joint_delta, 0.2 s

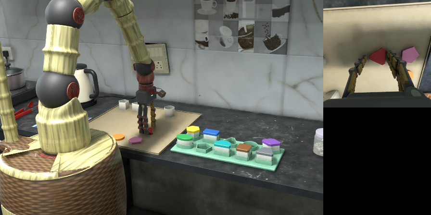R joints -4 19 41 91 0 29 -89, 555 39 32, -1 0 -100, -100 -6 1, 69. Torso joints 258. Camera -730 -866 709, 79 51 -35, 53 -85 -5

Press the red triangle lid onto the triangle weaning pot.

R500502502499500496501500
